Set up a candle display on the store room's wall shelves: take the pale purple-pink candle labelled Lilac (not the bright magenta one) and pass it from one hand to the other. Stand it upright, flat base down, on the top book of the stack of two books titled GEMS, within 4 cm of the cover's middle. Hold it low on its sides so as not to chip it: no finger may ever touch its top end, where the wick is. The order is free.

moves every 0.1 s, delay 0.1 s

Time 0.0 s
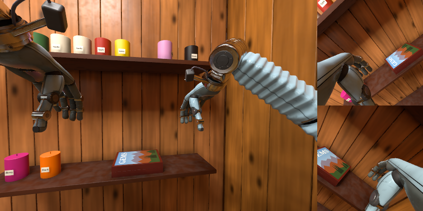C502 R529519360500600500483500599108t516523626i525655627m507655627r489656622l472656603e587523297 L445510319500600500517500401108t516477626i525345627m506345627r489344622l472344603e395503247 E490502

hold
R500499499
R500496499
R500493499e497499503 Le498496498
R500491499e497497503 L500501499e497493496
R500489499e497493501 L500501499e497492495
R500488499e497491501 Le497492495
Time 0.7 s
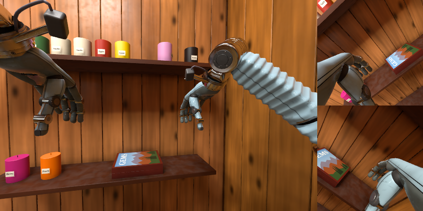C502 R529519361500600500483500599108t516523626i525655627m507655627r489656622l472656603e585524298 L444512320500600500517500401108t516477626i525345627m506345627r489344622l472344603e395504247 E490502

R500485500e497489500 Le496490495
R500483500e497487500 Le496488494
R500481499e497485499 Le496487493
R500480499e497484499 Le496487494
R500480500e497484499 Le496486494
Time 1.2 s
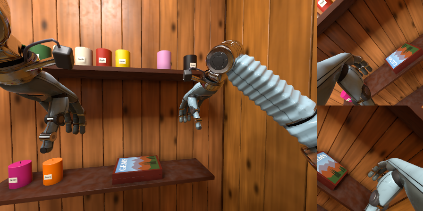C502 R528519364500600500483500599108t516523626i525655627m507655627r489656622l472656603e583525301 L444521323500600500517500401108t516477626i525345627m506345627r489344622l472344603e392506247 E490502

R500480500e497483499 Le496486494
R500479500e497483499 Le496486495
R500479500e497483499 Le497485495
R500480500e497483499 Le497485495
R500481500e497484500 Le497486496
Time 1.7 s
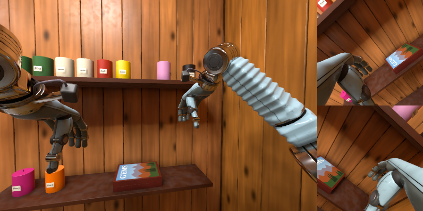C502 R528519367500600500483500599108t516523626i525655627m507655627r489656622l472656603e580526304 L444532326500600500517500401108t516477626i525345627m506345627r489344622l472344603e390508247 E490502

R500482500e498484500 Le497485496
R500483500e498485499 Le498486497
R500485499e498487500 L500499499e498488497
R500488500e497490501 Le498490498
R500489500e497492501 Le499492499
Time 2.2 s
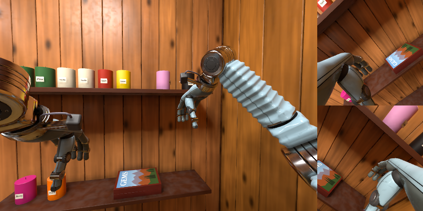C502 R527519369500600500483500599108t516523626i525655627m507655627r489656622l472656603e578529306 L443543329500600500517500401108t516477626i525345627m506345627r489344622l472344603e388512248 E490502

R500491500e497494501 Le499494499
R500494500e498498501
Re497500502
hold
hold
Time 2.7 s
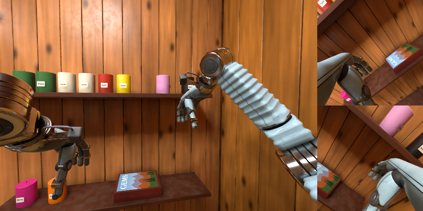C502 R527520371500600500483500599108t516523626i525655627m507655627r489656622l472656603e576531308 L443547329500600500517500401108t516477626i525345627m506345627r489344622l472344603e387513248 E490502

hold
hold
hold
R500495501501501503500t500502500i500499500r500495500l500497502 L500499500
R501490501502503506500t500506502i500495502m500498501e505494496
R502485502502505508500t500503500i500499500m500499500e506491494
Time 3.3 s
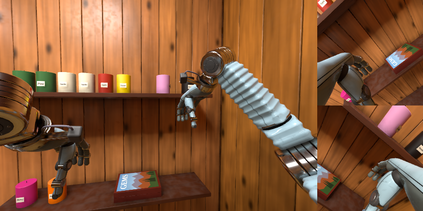C502 R527518371496600501484499599108t516524626i525655627m507655627r489653622l472654605e576531308 L443547329500600500517500401108t516477626i525345627m506345627r489344622l472344603e387513248 E490502

R503480502503507511500t500506501i500496501m500497500e503493496
R503478503504507514500t500509501i499492502m500495500e503496497
R504477504504508514500t500499500i500499500m500499500
R504477503504508514500t500497499i500501499m500499500l501498502
R503477502505508515500
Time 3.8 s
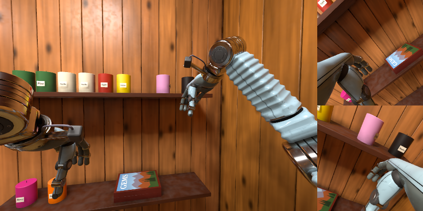C502 R527507373474596509499491600103t516531628i525649629m506651628r489651622l472653605e578527306 L443547329500600500517500401108t516477626i525345627m506345627r489344622l472344603e387513248 E490502

R502478503505509515500i500501499
R502478503504508514500l500502499
R502479503504508514500
R503479503505508515500
R503479503505508515500
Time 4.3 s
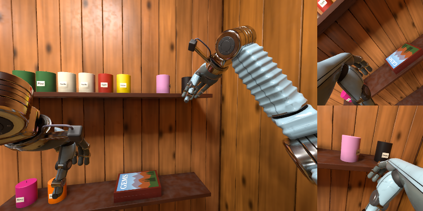C502 R528495375453586521517485597106t516528627i525650628m506651628r489651622l473652606e578526306 L443547329500600500517500401108t516477626i525345627m506345627r489344622l472344603e387513248 E490502

R503479503504508514500
R501478503504508514500
R500479503504508514500
R500481504504508515500
R500482506504509515500
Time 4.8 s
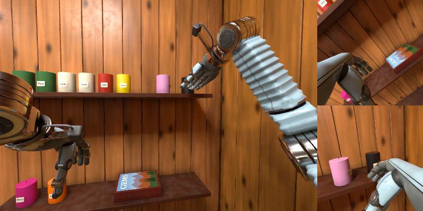C502 R528481378434565538538486591106t516528627i525651628m506651628r489651622l473652606e575524306 L443547329500600500517500401108t516477626i525345627m506345627r489344622l472344603e387513248 E490502

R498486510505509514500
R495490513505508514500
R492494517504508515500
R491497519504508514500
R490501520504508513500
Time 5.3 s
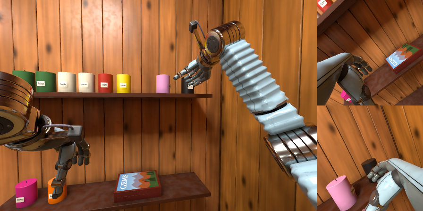C502 R525474386426541553555492583106t516528627i525651628m506651628r489651622l473652606e570525309 L443547329500600500517500401108t516477626i525345627m506345627r489344622l472344603e387513248 E490502

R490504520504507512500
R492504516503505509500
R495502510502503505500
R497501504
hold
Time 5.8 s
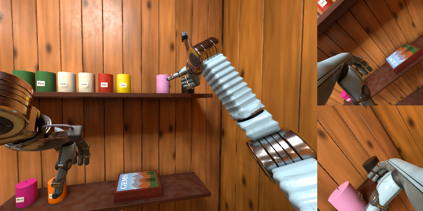C502 R521475395426526562564498577106t516528627i525651628m506651628r489651622l473652606e563528312 L443547329500600500517500401108t516477626i525345627m506345627r489344622l472344603e387513248 E490502

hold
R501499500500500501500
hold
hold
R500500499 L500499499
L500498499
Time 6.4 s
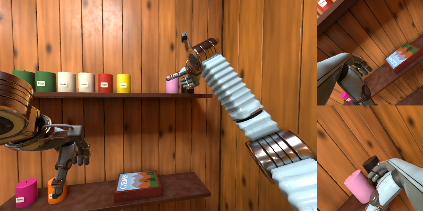C502 R521475396426526562564498577106t516528627i525651628m506651628r489651622l473652606e562528312 L443547329500600500517500401108t516477626i525345627m506345627r489344622l472344603e387513248 E490502

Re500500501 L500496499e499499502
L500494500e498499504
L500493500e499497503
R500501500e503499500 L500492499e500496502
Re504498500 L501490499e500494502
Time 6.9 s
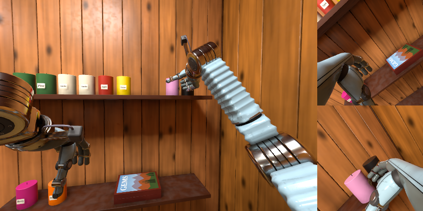C502 R521477396426525562564498577106t516528627i525651628m506651628r489651622l473652606e563530313 L443547330500600500517500401108t516477626i525345627m506345627r489344622l472344603e387515249 E490502

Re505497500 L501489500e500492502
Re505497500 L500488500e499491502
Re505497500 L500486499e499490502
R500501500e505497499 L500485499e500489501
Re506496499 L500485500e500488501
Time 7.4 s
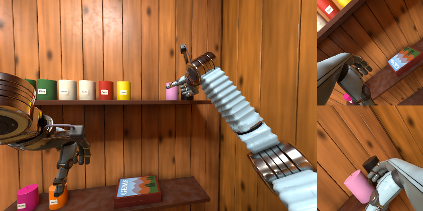C502 R521484397426525562564498577106t516528627i525651628m506651628r489651622l473652606e565536314 L443547331500600500517500401108t516477626i525345627m506345627r489344622l472344603e386517252 E490502

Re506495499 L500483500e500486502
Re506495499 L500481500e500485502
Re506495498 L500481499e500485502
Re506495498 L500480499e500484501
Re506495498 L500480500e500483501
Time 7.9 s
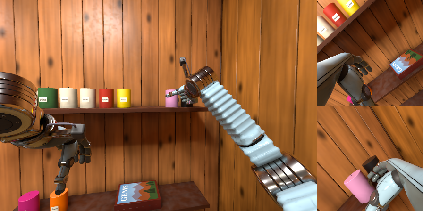C502 R521494398426525562564498577106t516528627i525651628m506651628r489651622l473652606e569543314 L442547332500600500517500401108t516477626i525345627m506345627r489344622l472344603e386519254 E490502

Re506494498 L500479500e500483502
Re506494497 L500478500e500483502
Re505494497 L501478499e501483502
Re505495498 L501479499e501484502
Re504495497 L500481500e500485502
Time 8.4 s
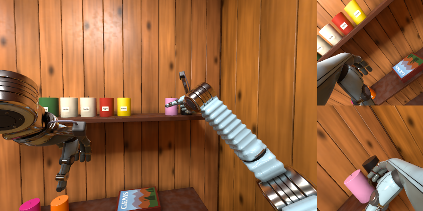C502 R520505399426526562564498577106t516528627i525651628m506651628r489651622l473652606e572551314 L442546333500600500517500401108t516477626i525345627m506345627r489344622l472344603e386520256 E490502

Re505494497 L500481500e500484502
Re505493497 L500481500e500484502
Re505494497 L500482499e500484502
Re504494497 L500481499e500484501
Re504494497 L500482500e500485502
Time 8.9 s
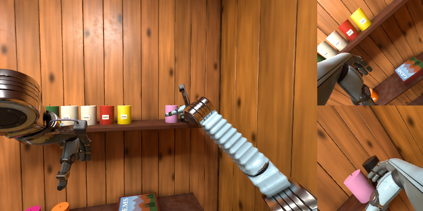C502 R520514400426526562564498577106t516528627i525651628m506651628r489651622l473652606e574557313 L442546333500600500517500401108t516477626i525345627m506345627r489344622l472344603e386521257 E490502

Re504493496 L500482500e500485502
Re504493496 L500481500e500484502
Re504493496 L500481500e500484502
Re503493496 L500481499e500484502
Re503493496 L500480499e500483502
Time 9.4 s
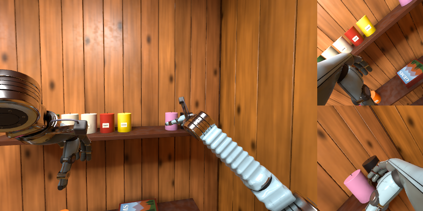C502 R520526400426526562564498577106t516528627i525651628m506651628r489651622l473652606e577565311 L442546334500600500517500401108t516477626i525345627m506345627r489344622l472344603e386524259 E490502

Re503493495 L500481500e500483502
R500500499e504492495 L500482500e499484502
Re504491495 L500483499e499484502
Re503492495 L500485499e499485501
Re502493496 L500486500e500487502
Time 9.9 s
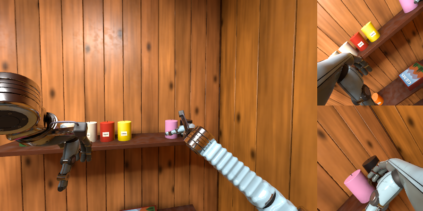C502 R520537400426525562564498577106t516528627i525651628m506651628r489651622l473652606e579573308 L442547334500600500517500401108t516477626i525345627m506345627r489344622l472344603e386526260 E490502

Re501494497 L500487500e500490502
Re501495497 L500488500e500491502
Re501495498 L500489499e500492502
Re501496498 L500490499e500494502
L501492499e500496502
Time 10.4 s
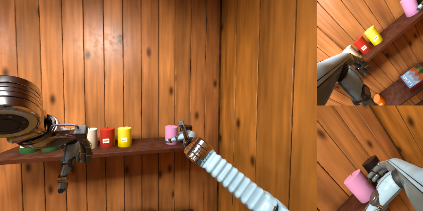C502 R520545400426526562564498577106t516528627i525651628m506651628r489651622l473652606e580577306 L442548334500600500517500401108t516477626i525345627m506345627r489344622l472344603e386528261 E490502

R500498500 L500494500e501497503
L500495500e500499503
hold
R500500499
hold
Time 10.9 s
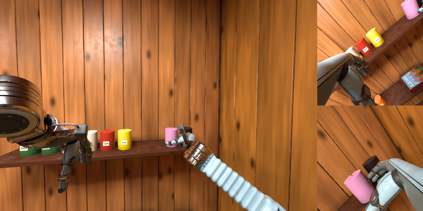C502 R520548401426526562564498577106t516528627i525651628m506651628r489651622l473652606e580579305 L442548334500600500517500401108t516477626i525345627m506345627r489344622l472344603e386529262 E490502

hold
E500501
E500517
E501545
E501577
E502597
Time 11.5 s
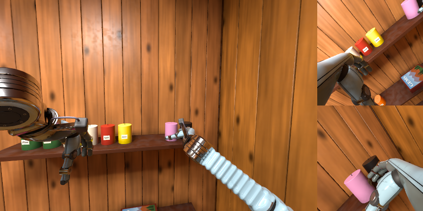C506 R520546400426526562564498577106t516528627i525651628m506651628r489651622l473652606e580577305 L442546334500600500517500401108t516477626i525345627m506345627r489344622l472344603e386528262 E490506

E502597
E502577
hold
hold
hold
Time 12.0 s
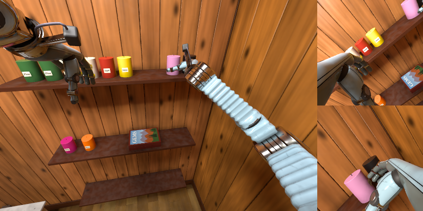C532 R522535401427526563565498576106t516528627i525651628m506651628r489651622l473652606e581566305 L443535335500600500516500401108t516477626i525345627m506345627r489344622l472344603e386517264 E491532

hold
hold
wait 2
R503498491500499499500t500499500r500498500l500499500 L504499504501499497500t500497500r500505500l500503502
R507497481500498499500t500502500i500497501m500499500 L508498510502498494500t500496501i500503501m500502500
R512496469501496498500i500497500m500497500r500498500 L513497516504498490500t500497500i500505500m500505500
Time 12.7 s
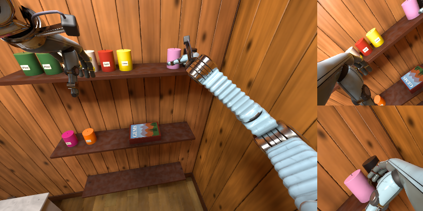C533 R523534399427526563564498576106t516528627i525651628m506651628r489650622l473651607e582566305 L444534336502600500517500401108t516476626i525345627m506345627r489346622l472345604e387516265 E491533

R515498461501494497500t500503500i500497500m500498500l499503497e534501476 L518498520505497487500t500497501i500503501m500502501
R510506457502490496500t500501500i500500499m500498500e538502468 L520497523506496486500t500491501i500506502m500503501
R502516460503486495500e536506463 L521497525507496485500t500499500i500501500m500501500
R491527472503484494500e527510467 L521498526507496484500i500500499
R481536485503483493500 L520499525507496483500
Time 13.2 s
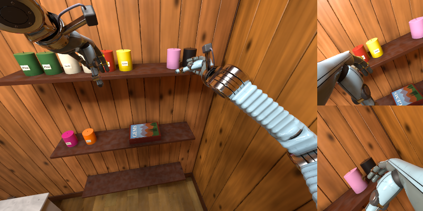C533 R527537379420529552552491585101t516530627i525648627m506648627r489649622l474647610e599568291 L454533349526596510523504403101t516468628i525352629m506349628r489349622l472347605e390521272 E491533

R476541493503483493500 L519499526507496483500t500502499
R475542495503483493500 L519499526507495483500
R476541495503483493500 L521498525507495484500
R477541495503483494500e503502493 L522498524507496484500
R478538495503484494500 L522499525507496484500
